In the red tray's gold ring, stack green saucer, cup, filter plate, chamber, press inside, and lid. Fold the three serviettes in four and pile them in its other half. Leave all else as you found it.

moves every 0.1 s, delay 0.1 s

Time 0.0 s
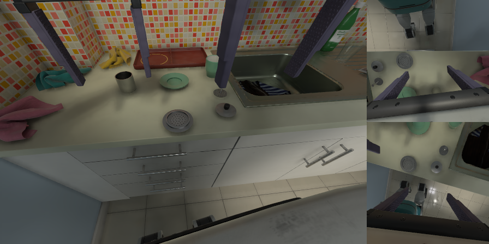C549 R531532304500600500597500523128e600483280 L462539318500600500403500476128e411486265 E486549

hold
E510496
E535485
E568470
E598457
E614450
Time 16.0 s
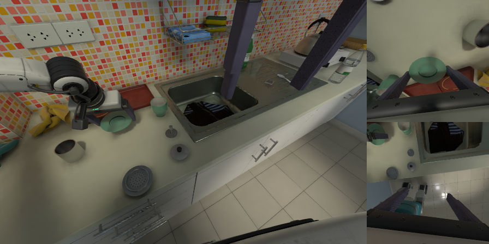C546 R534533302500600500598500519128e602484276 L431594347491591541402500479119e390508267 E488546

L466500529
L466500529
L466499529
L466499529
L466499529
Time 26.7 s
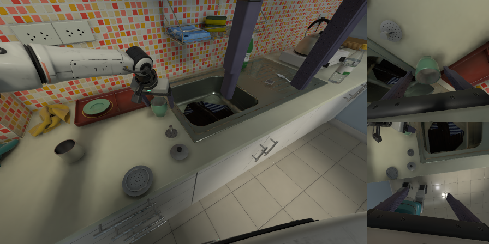C546 R534533302500600500598500519128e602484276 L472598375506591542401500514105e422520289 E488546

L500500500500500500495
hold
L500500500500500500495
hold
L500500500500500500495
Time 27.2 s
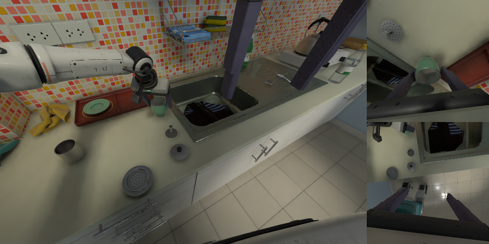C546 R534533302500600500598500519128e602484276 L472598375506591542401500514090e422520289 E488546

hold
L500500500500500500495
hold
L500500500500500500495
hold
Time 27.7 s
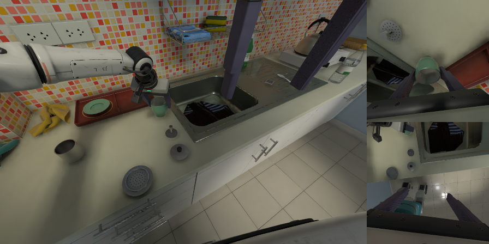C546 R534533302500600500598500519128e602484276 L472598375506591542401500514075e422520289 E488546

L500500500500500500495
hold
L501500500500500500495
hold
hold
L500500500
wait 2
L500496500
L500492500
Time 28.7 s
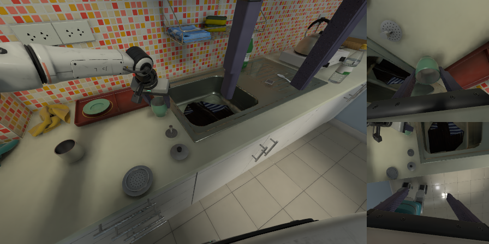C546 R534533302500600500598500519128e602484276 L472598375506591542401500514072e422520289 E488546

L500486500
L499481500
L495478500
L489479501500499500500
L479485502500497500500e490490494
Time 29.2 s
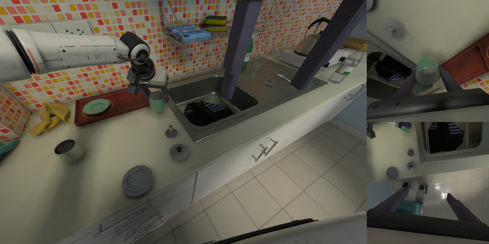C546 R534533302500600500598500519128e601484276 L470589375506591542401500514072e421517288 E488546

L470490503500496500500
L463495504500495500500
L457498504500494500500
L455499504500493500500
L455500504500493500500
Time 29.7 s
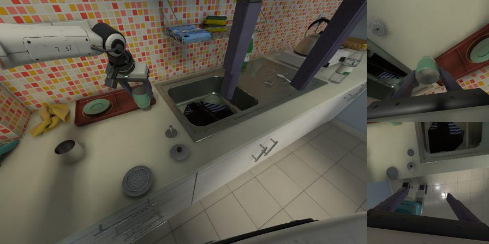C546 R534533302500600500598500519128e602484276 L451586377502591542400500504072e413514285 E488546

L455500504500494500500
L455500504500494500500
L455499504500494501500
L456499504500493501500
L456499504501493500500e490501495
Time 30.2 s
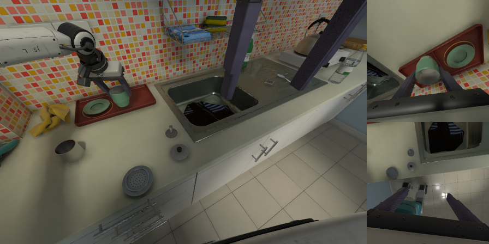C546 R534533302500600500598500519128e602484276 L426586379497591542400500492072e404517281 E488546

L455499504501494500500
L455499504500494500500
L456500504500494500500
L460501504500494501500
L466503503500495501500
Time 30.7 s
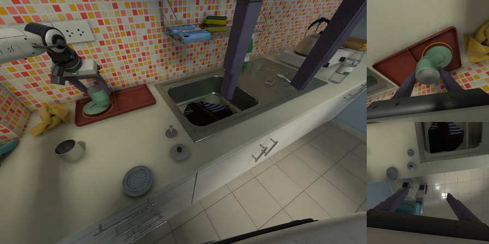C546 R534533302500600500598500519128e602484276 L401586381492591542402500480072e399520279 E488546

L475507502500496501500
L483510502
L492511501501499500500
L498512500
L499510500
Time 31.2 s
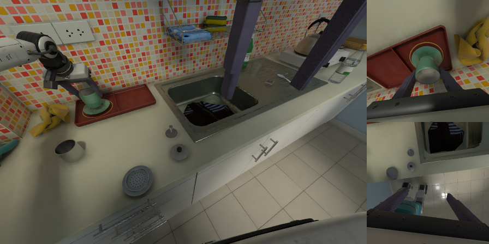C546 R534533302500600500598500519128e602484276 L391591383490590542403500476072e398524280 E488546

L501509500
L501507500
L500505500
L500503500
hold
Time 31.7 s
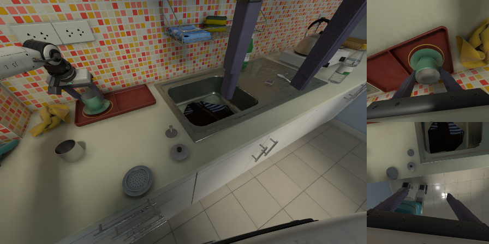C546 R534533302500600500598500519128e602484276 L391595383490590542403500476072e398527280 E488546

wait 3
L500500500
L500501500
hold
L500502500
hold
L500503500
hold
hold
L500503500499500500533
L500502500
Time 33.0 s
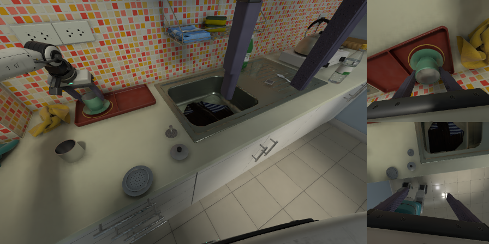C546 R534533302500600500598500519128e602484276 L391596383490590541403500476072e398527280 E488546

L500501500500500500500
L500500500
hold
hold
hold
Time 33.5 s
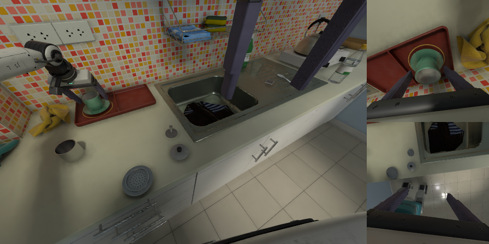C546 R534533302500600500598500519128e602484276 L391596383490591541403500476105e399527280 E488546

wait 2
L500499499
L500497498
L500494497
L501492496
L502488495
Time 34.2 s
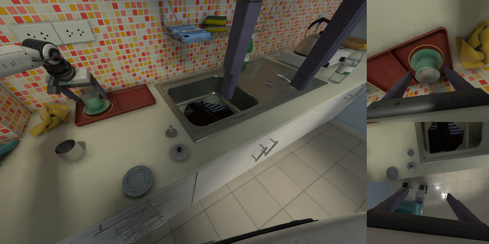C546 R534533302500600500598500519128e602484276 L391594382490591541403500476105e398526280 E488546

L502485493
L502481492
L502478490
L502477489
L503479490
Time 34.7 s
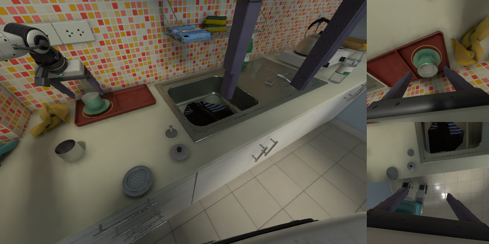C546 R534533302500600500598500519128e602484276 L392584377489590541403500475105e394520275 E488546

L502484493e498488494
L502490496
L502495498
hold
L499500500
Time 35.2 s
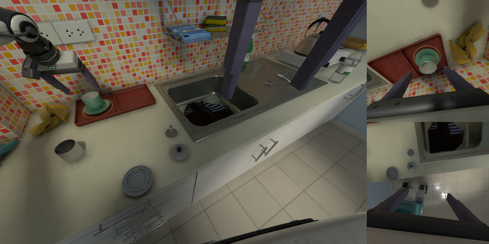C546 R534533302500600500598500519128e602484276 L394577374489591541403500476105e392515272 E488546

hold
hold
L503501496500502500510
L507502491500504500500
L513503484500506500500
L519505478500509500500
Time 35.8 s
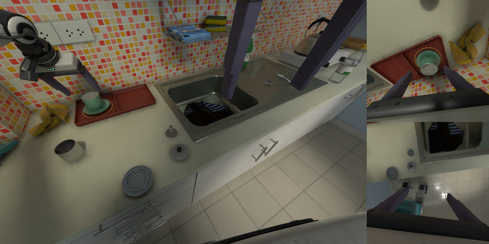C546 R534533302500600500598500519128e602484276 L396578372491590542402500480115e390514270 E488546

L523506472500512500500
L526507468500514499500
L527507467499515499500
L527507466499515500500e486499479
L528508466499515500500e487499479
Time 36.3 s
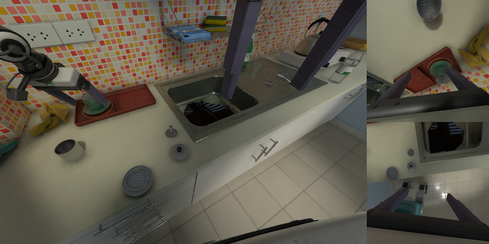C546 R534533302500600500598500519128e602484276 L409581355502590543400500504115e380513258 E488546

L528508466500515499500e488502481
L528508466499515499500
L528507466499515500500
L527507466499514500500
L527507466500514499500
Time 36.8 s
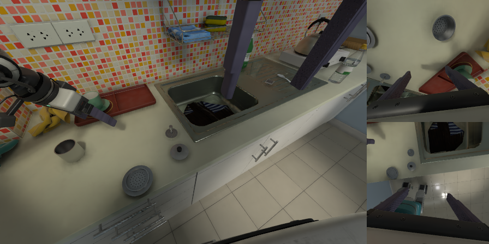C546 R534533302500600500598500519128e602484276 L424586336513590541405499532115e373514248 E488546

L527507466500515499500
L527508465499515500500e495502490
L528508465499514500500
L528507466499514500500
L527508465499515500500
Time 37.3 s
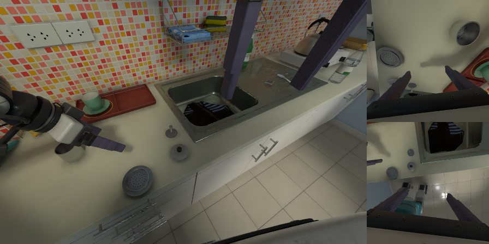C546 R534533302500600500598500519128e601484276 L439590317524590535418500557115e370517242 E488546

L527508465500515499500
L527507465500515499500e499501497
L526507466499514500500e501499502
L524507470499513500500e501499504
L520506474499511500500e502498505
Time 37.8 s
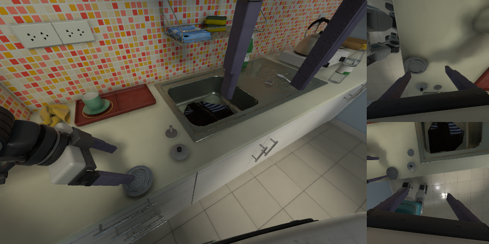C546 R534533302500600500598500519128e602484276 L454594298533591527436500577115e369518240 E488546

L514504481500508500500
L509502488500505499500
L504501494
hold
hold
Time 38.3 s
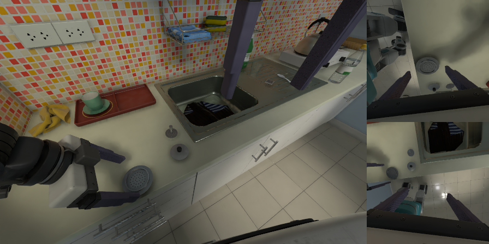C546 R534533302500600500598500519128e602484276 L460595290536590523445500584115e370518242 E488546

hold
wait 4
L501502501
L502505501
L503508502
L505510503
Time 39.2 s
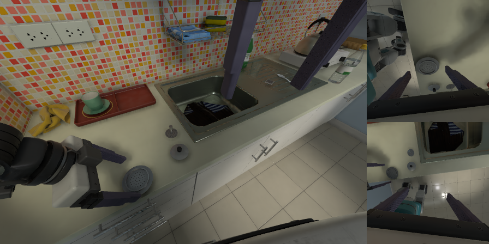C546 R534533302500600500598500519128e602484276 L460597290536590523445500584115e370518243 E488546

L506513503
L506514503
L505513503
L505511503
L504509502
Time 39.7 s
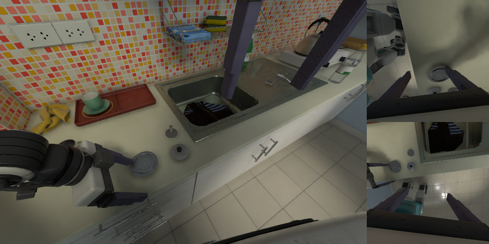C546 R534533302500600500598500519128e602484276 L463604292536590523445500584115e372520249 E488546

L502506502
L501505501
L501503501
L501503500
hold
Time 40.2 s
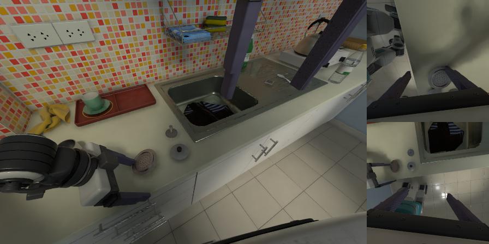C546 R534533302500600500598500519128e602484276 L464606293536590524445499583115e373522252 E488546

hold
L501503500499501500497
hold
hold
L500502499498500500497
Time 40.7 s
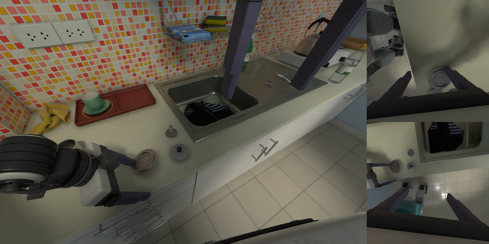C546 R534533302500600500598500519128e602484276 L464606293535590525445499584112e373521252 E488546

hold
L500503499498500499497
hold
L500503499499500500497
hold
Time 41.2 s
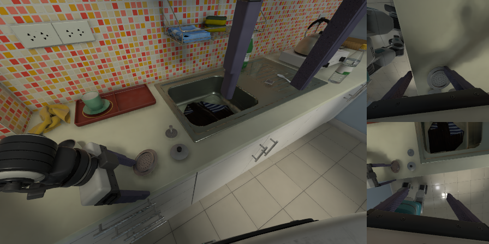C546 R534533302500600500598500519128e602484276 L464606293536590525445499583103e373522252 E488546

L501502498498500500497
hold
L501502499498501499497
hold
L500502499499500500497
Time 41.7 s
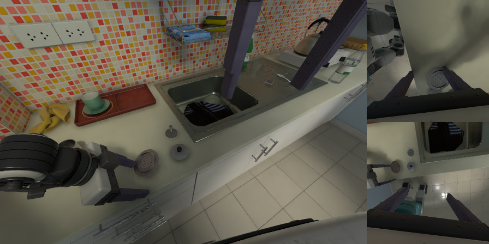C546 R534533302500600500598500519128e602484276 L464606293536590524445500584097e373521252 E488546

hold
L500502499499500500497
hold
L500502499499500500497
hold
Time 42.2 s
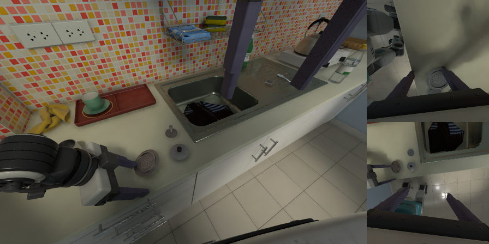C546 R534533302500600500598500519128e602484276 L464606293535590524445499584088e373521252 E488546

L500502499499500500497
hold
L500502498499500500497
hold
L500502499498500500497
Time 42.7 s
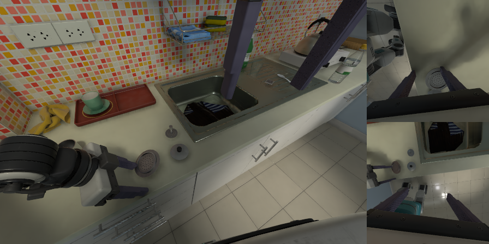C546 R534533302500600500598500519128e602484276 L464606293535590525445499583083e373522252 E488546

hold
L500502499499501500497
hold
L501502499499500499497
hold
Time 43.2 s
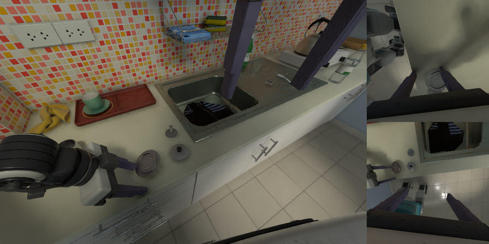C546 R534533302500600500598500519128e602484276 L464606293536590524445499584074e373522252 E488546

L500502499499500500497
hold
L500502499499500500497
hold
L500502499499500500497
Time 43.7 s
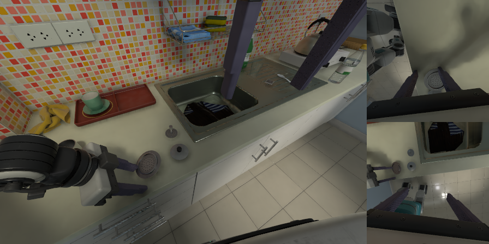C546 R534533302500600500598500519128e602484276 L464606293536590524445499584068e373522252 E488546

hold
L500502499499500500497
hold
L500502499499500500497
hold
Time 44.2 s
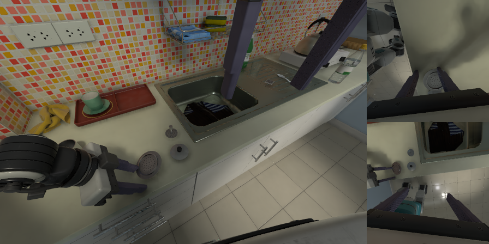C546 R534533302500600500598500519128e602484276 L464606293536590524445499584059e373522252 E488546

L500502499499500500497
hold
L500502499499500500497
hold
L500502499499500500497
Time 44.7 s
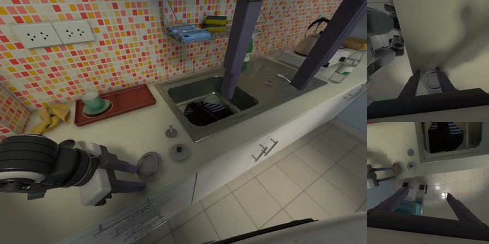C546 R534533302500600500598500519128e602484276 L464606293536590524445499584053e373522252 E488546

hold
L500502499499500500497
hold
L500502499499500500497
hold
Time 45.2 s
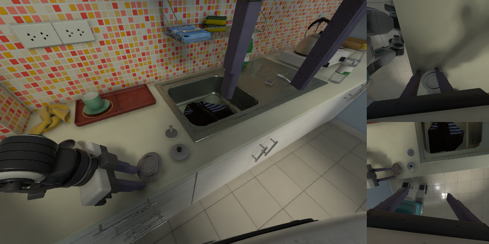C546 R534533302500600500598500519128e602484276 L464606293536590524445499583044e373522252 E488546

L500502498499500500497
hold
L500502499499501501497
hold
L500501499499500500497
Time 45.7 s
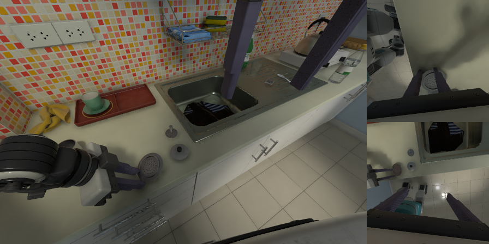C546 R534533302500600500598500519128e602484276 L464606293536590524445499584039e373522252 E488546

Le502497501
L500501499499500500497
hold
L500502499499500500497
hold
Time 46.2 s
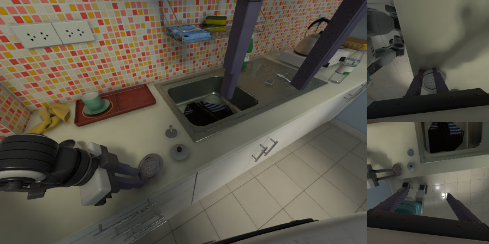C546 R534533302500600500598500519128e602484276 L464606293536590524445500584030e374521252 E488546

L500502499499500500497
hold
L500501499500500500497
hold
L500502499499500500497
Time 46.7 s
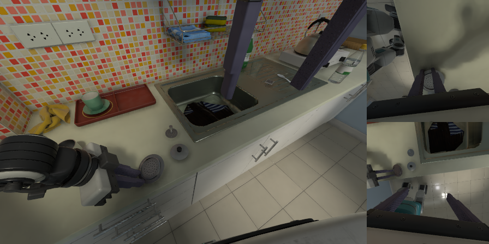C546 R534533302500600500598500519128e602484276 L464606293536590524445500584024e373521252 E488546

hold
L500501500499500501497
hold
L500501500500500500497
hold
